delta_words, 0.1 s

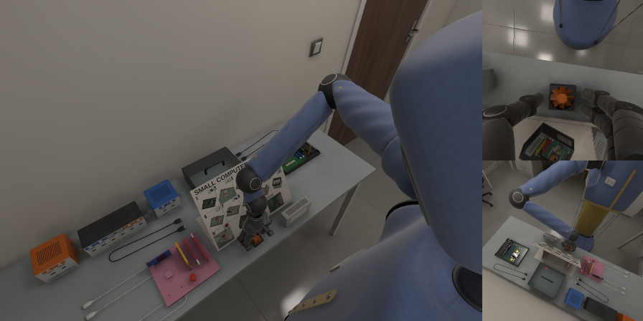R 33 1035 502, 0 100 0, -76 1 -65, 66, tips 0 -45 176, 15 43 178, -15 43 178. Base. Camera 1065, -2 74 67, 100 3 0

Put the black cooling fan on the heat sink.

R right 1 down 7 tipaway 0 open 1i500500500m500500500 B500500500
